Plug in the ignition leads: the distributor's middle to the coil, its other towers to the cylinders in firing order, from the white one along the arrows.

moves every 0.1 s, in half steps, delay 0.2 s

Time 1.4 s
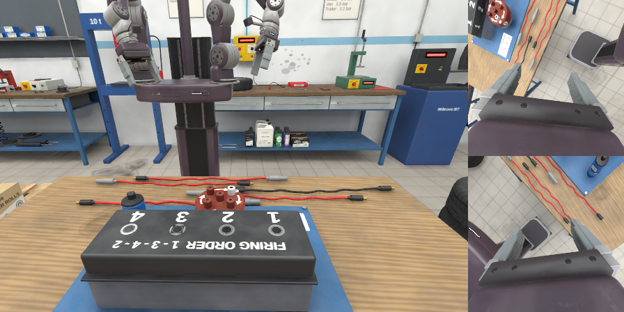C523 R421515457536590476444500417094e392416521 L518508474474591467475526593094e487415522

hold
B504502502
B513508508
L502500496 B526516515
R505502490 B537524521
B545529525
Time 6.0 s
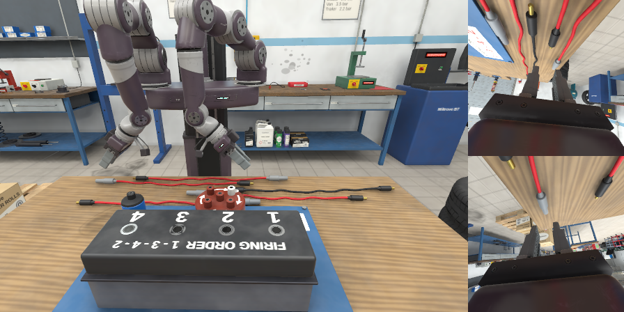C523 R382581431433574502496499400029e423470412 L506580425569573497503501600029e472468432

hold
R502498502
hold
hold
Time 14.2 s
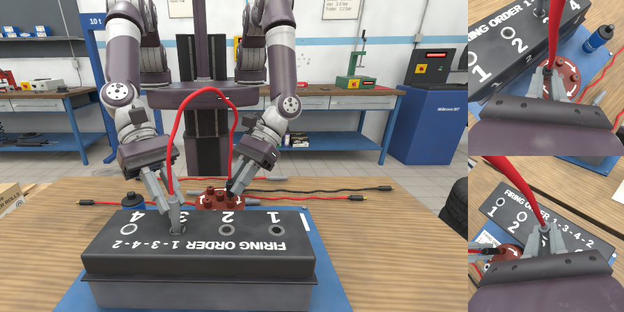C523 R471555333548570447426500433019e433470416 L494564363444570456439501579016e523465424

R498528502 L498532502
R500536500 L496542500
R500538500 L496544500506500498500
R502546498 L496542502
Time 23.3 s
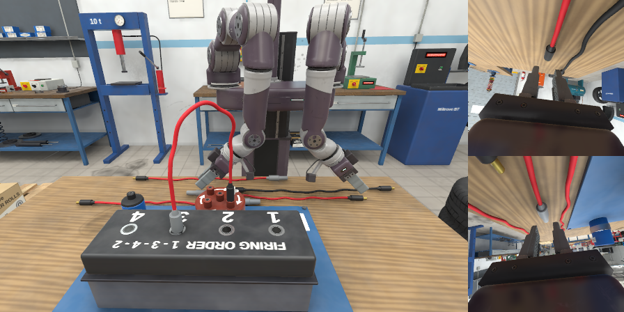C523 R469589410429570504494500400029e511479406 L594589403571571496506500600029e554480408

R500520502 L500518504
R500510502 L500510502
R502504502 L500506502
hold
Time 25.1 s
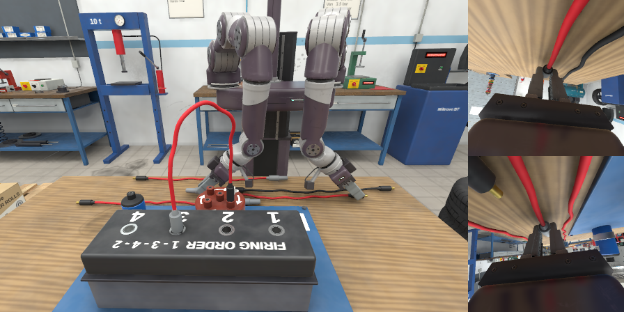C523 R468594410430572504492499400019e510483405 L593593402570571495505502600016e553484407

R476460482483524489500 L479464484475486512500
R474464478481526488500 L474468482473484516500
R474466476479528488500 L472470482471484516500
R474464474477528488500 L468470483471486518500
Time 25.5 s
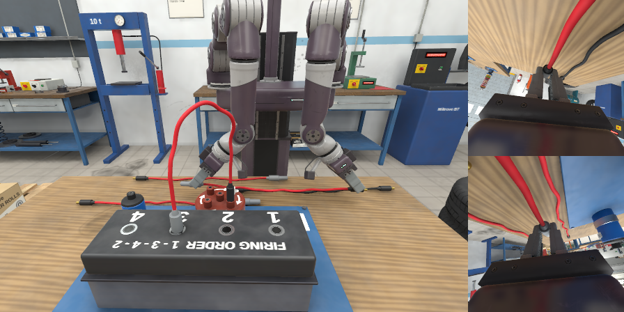C523 R464585406437577507478490403019e501472405 L589586399565575489496517598016e554474410

R474464472477526488500 L464470483474486520500
R473464468477524488500 L461470485474486520500
R473464466475524488500 L457470486474486522500
R473464464473524488500 L453472486476488524500
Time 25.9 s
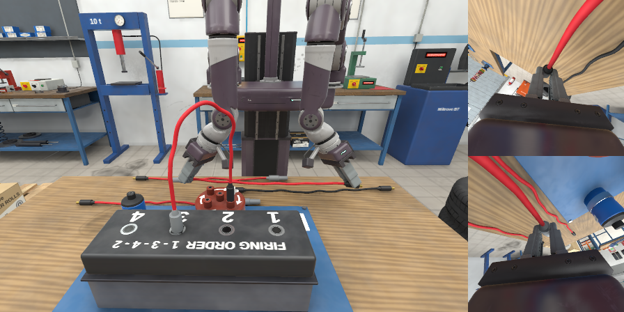C523 R459578400446584505457478412019e490461408 L582579395556581480482535592016e554465415

R475464464473522488500 L447472488476488524500
R477462462473520488500 L443472489476488526500
R476462458473520488500 L437472491478490528500
R476462456473520486500 L431472492480490530500
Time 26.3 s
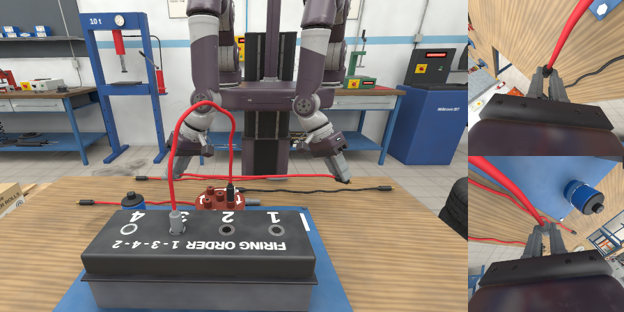C523 R453571392455589497440468427019e481452413 L572573392544584469466548581016e553457422

R478464454471520486500 L425474492483490532500
R478464450471518486500 L421476493483492532500
R480464448471516486500 L415476493485492533500
R482464447471516486500 L411476493487494533500
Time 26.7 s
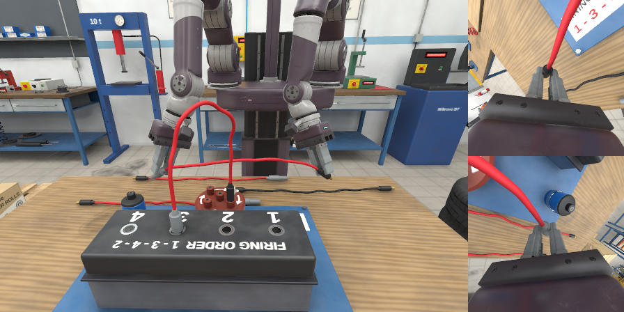C523 R447563382463592485426461445019e475446418 L556567390528587459449550570016e551452430

R483466445471516484500 L405476494489494535500
R485468441470514482500 L399478492489494537500
R489468439470512482500 L395482491491494537500
R493470438472510482500 L393482489493496535500
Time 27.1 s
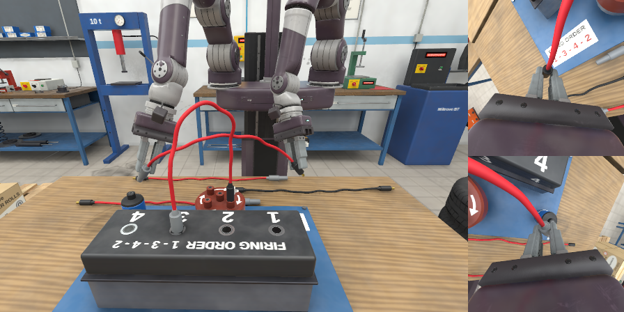C523 R443556370471591470416460463019e471444422 L537562388510587451434542562016e549449437

R497472436472508480500 L392484485495496535500
R498476434472508478500 L392488479495496535500
R504480433472506476500 L395490471495494533500
R511486435474504474500 L400490460495494533500
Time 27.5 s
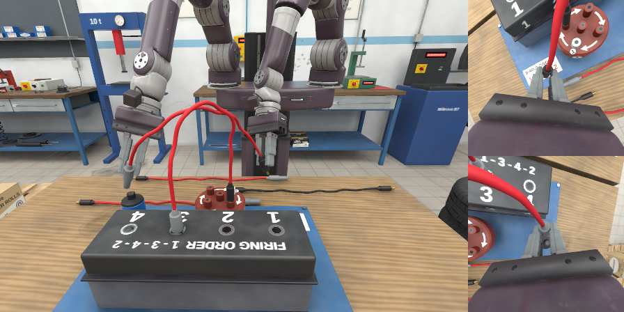C523 R441550356480586453408467478019e467445423 L513559385490584446422527556016e545452441

R515492439476502472500 L411494447495494531500
R521496440478502472500 L425498438494492527500
R524500448480500476500 L442500435494492521500
R523502460484498477500 L461498437493492517500
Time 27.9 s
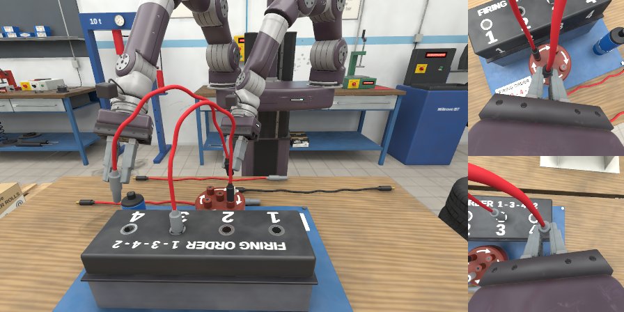C523 R442548342495579438402483486019e464451421 L492558376475578443415510551016e540460439

R520502474489498483500 L478498452493494513500
R515502487493498489500 L489498467495496508500
R510500495 L497498482
hold
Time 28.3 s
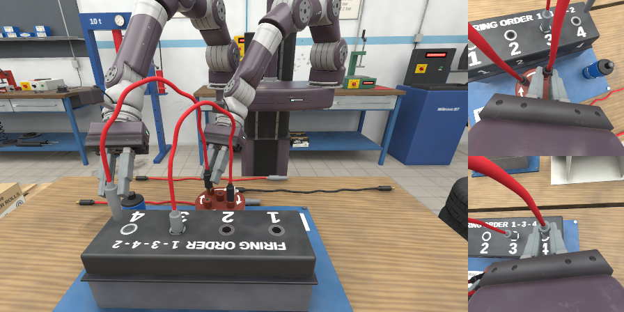C523 R446548332507571430401498487019e462457418 L482558363469572438411501546016e537469433

hold
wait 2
L504498502
R504496504 L506498501
R506496503
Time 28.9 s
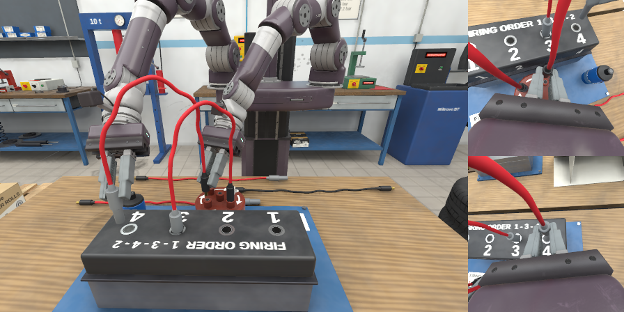C523 R447549331510570429401500487019e461458417 L481558361468571437411500545016e537471432

hold
hold
L502498504
hold
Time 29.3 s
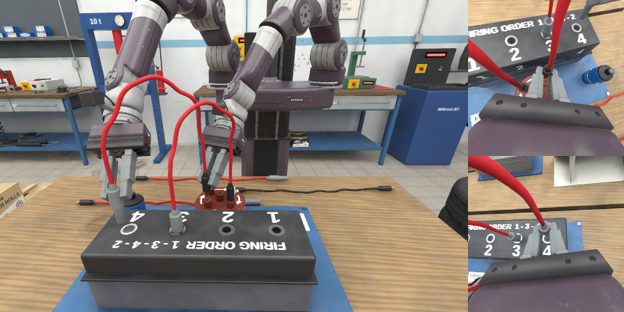C523 R448549331509570429401500487019e462458417 L481558361468571437411500545016e537471432

R505504508 L501502510
R507510511498500498500 L501508518498500500500
R509514511 L501512518
R507516509 L501514514
R504514504 L501514508
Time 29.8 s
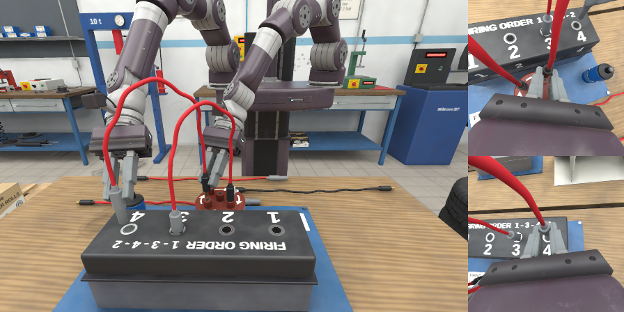C523 R448550332510570429401500487019e462459418 L481559362468571437411500545016e537471434

R502512502 L500512504
R502512502 L502512502
R502510504 L502512504
R502508504 L502514504
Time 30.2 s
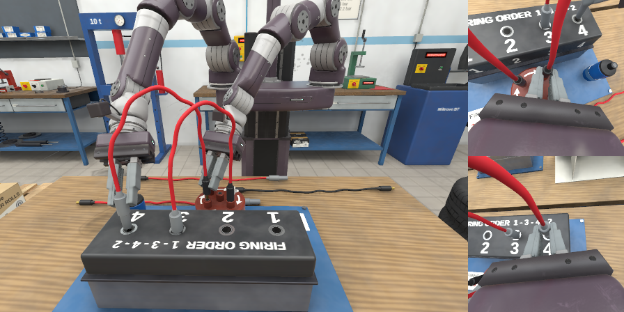C523 R449554333510569429401501487019e461462417 L481563364468570437411500545016e537474434

R502506502 L502518504
R502510502 L502526502
R502514502 L502528502502500500500
R500520500 L502536500
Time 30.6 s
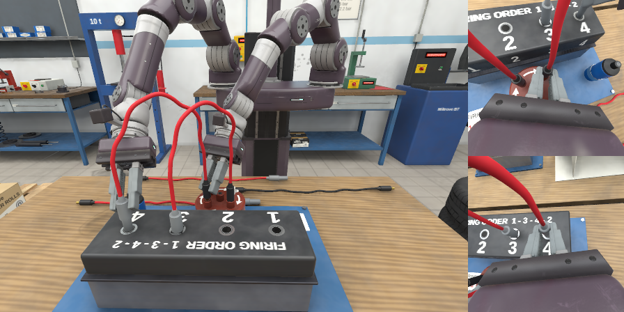C523 R449556333510569429401501486019e461464417 L481565364468570436411500545016e536477434

R500528500 L502538500
R500536500 L502546500
R500542498 L500554500
R502546498 L502556500
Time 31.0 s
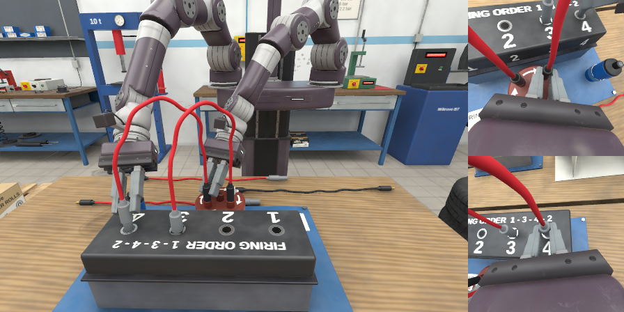C523 R449558334510568427401500486019e461467416 L481566364467568434410500544016e536480434

R502556496 L502554500
R501566494 L502540502
R500572494510500497500 L502522502
R502556496 L502508504
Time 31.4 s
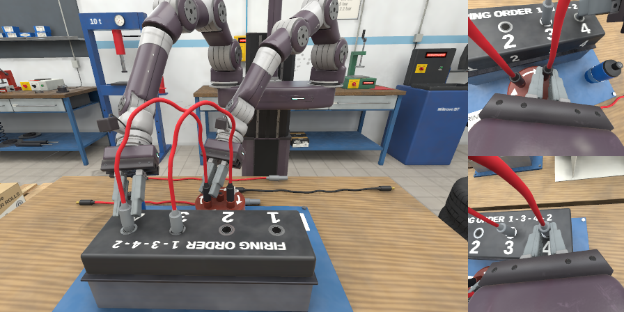C523 R449560334509566426401499487019e460470415 L481567364467566433410500544016e536483434

R495506492502500500500 L495504492498500500500
hold
hold
hold
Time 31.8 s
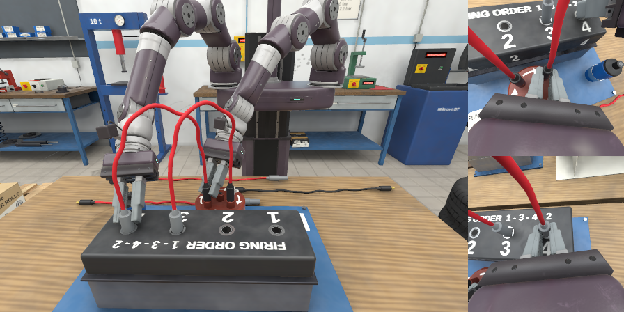C523 R449563333511566426401500486019e460472416 L481567364467567434410500545016e537481435

hold
hold
R497504492 L495502492
R497502492 L495500492
hold
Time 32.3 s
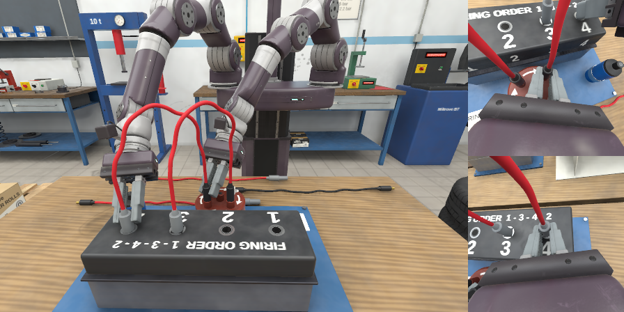C523 R449563333511566426401501486019e460471416 L481567364467567434410500544016e537481435

hold
R495502492500502502510 L495500492498500502513
hold
hold
R502500500 L502500500500500500500
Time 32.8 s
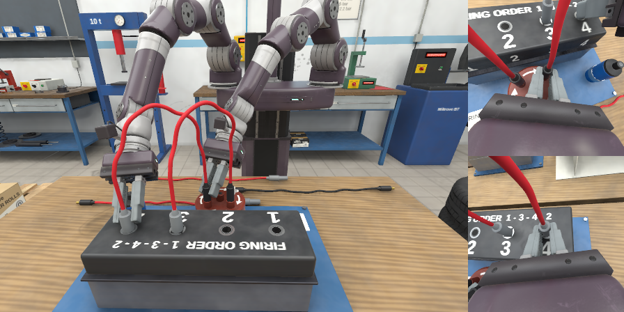C523 R449563333511566426401501486019e460471416 L481567364467567434410500544018e537481435

R503492508 L507492507
R501486516 L509486515
R502482530502500502500 L516484525500500498500
R504478544506500503500 L527482534500502494500
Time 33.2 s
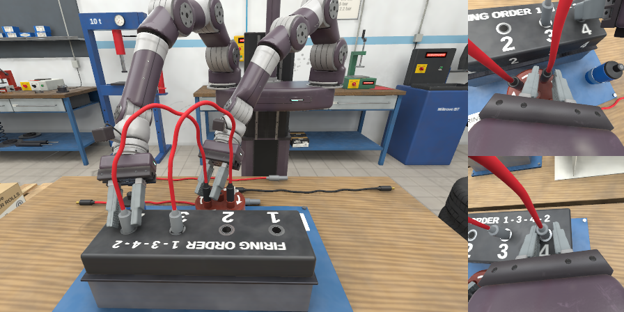C523 R448563332510567426401500486029e460471416 L480567362467567434410500544029e537481435

R509480561510500505500 L544484545501504490500
R519482579517498509500 L561486553503506484500
R528488590523498512500 L577492556502508476500
R532496598529496516500 L591500557503510470500
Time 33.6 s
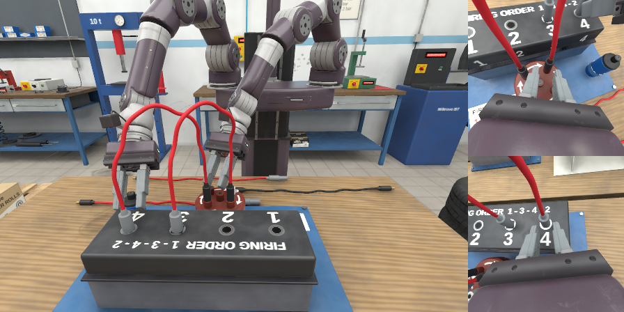C523 R448559341508570429401498487029e461463421 L485563369469569434411504546029e540474439

R536504597532492517500 L599508554505512465500
R540508593532490519500 L600512548505514463500
R541510587532488519500 L600514544505512461500
R543512581532486519500 L602514540505512463500
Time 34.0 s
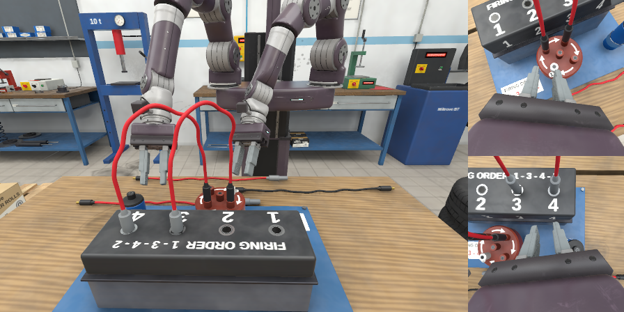C523 R454558361502582443402490483029e468452428 L503563381479575438417520553029e546464444

R542514573530482520500 L599514536505512463500
R542514567528480520500 L599514532505512463500
R541514559528480518500 L597514528507510463500
R541514553528478518500 L594514524509510465500
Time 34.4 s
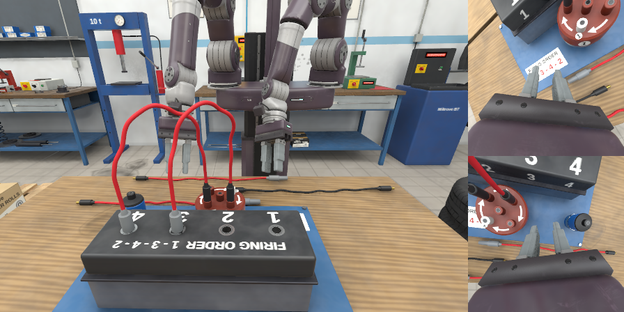C523 R462561377493592462407481469029e475446432 L524566390493581442431539561029e551458445

R538516549528476518500 L590514523511510465500
R538516545526476518500 L590514521511510465500
R538518541524476518500 L588514519511510467500
R535516537523474516500 L588514519513508469500
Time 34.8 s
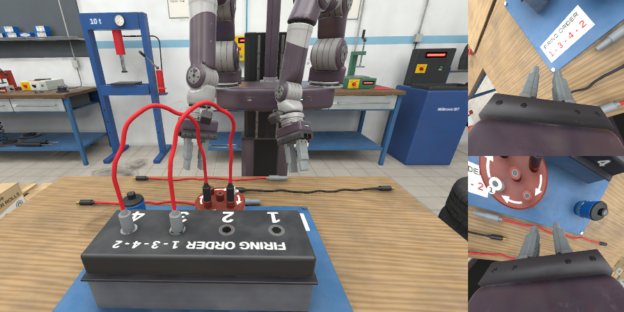C523 R471564389485597479416476451029e482444428 L544569395510584447448550569029e553455442

R533516535523474516500 L586512521515508469500
R533518531521474516500 L584512519515508469500
R530518528520474518500 L584514517515508469500
R530516528520474518500 L584514517518506470500
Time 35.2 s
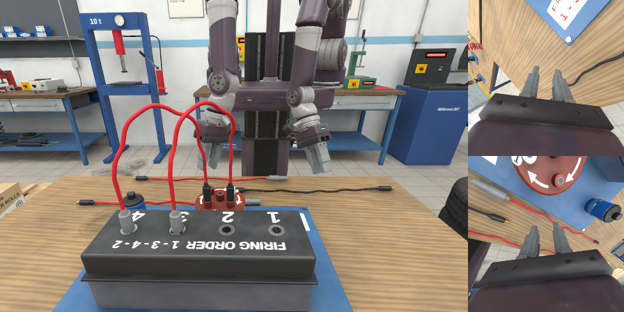C523 R478567397474596492431476432029e492446422 L562572399526585454465553578029e555456437

R530518526519474516500 L584512519520506472500
R530518526519474516500 L584512519522506472500
R528518524520474518500 L582514521524506472500
R526518522520474520500 L582514523526504474500
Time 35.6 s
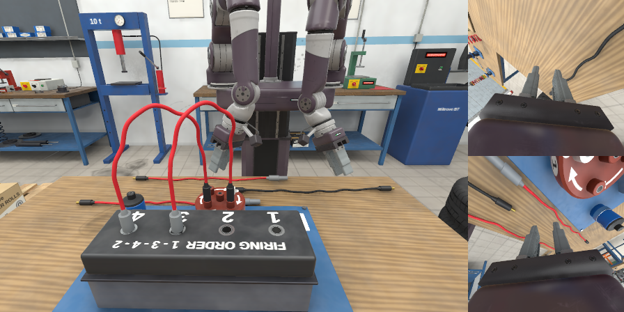C523 R485572402462592500449479416029e503451419 L580575402541583463481547586029e559459429

R526518522518474519500 L582512523526504476500
R526520522518474519500 L582512525526504478500
R524520524518474521500 L583514529528504478500
R522518524516472521500 L583514531530502479500
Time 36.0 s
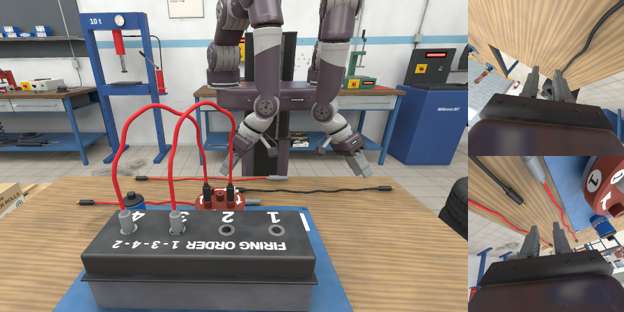C523 R491576407448585504470486406029e515458417 L598578406555580477492533594029e566464420

R518518523514474519500 L577510530531502481500
R516516519513480517500 L567508529527502484500
R511512517511484513500 L550506524521502488500
R507508513507488507500 L536504517515500493500
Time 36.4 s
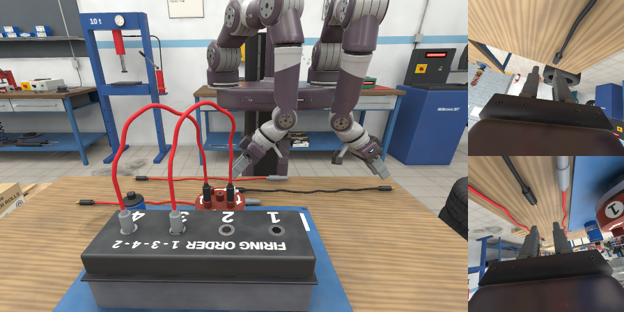C523 R496580412435576502491495401029e528468419 L615581412566575492498512599029e577470413

R503504508502494504500 L521502512510500495500
R500500504502498502500
R498500502
R496500502500500500500
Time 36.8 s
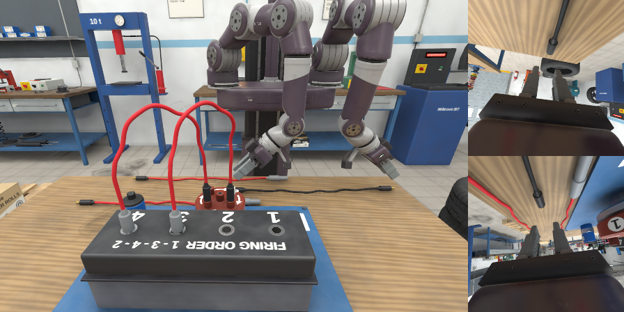C523 R498582414429570500500500400029e534473421 L624583416570571501499500600029e583473411

hold
hold
hold
hold
